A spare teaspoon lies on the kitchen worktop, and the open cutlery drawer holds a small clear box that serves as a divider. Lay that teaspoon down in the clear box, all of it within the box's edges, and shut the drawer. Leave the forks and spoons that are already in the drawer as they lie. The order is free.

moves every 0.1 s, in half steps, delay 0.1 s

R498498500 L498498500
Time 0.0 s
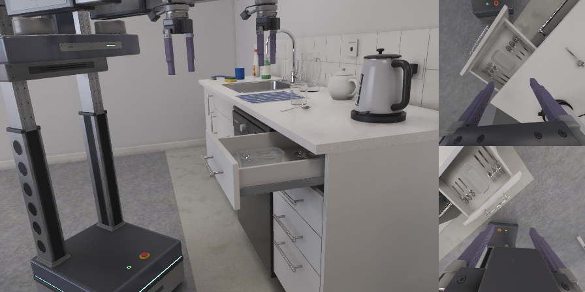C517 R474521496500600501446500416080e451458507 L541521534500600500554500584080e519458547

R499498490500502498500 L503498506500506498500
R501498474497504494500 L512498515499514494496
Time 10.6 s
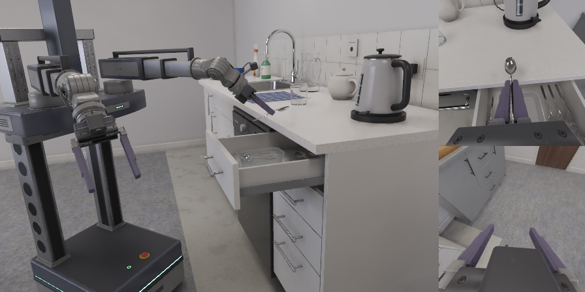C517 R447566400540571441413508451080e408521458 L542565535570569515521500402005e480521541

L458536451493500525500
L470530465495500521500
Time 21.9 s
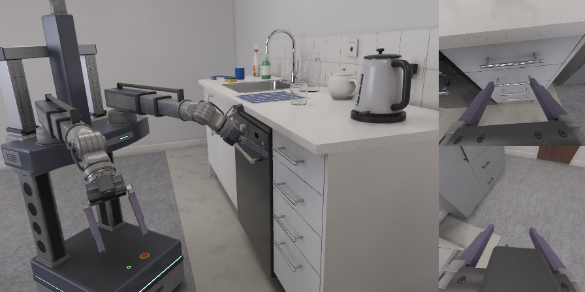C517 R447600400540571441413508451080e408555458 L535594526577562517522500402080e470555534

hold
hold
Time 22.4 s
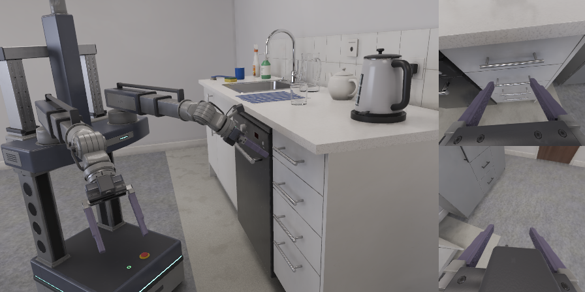C517 R447600400540571441413508451080e408555458 L535594526577562517522500402080e470555534

done
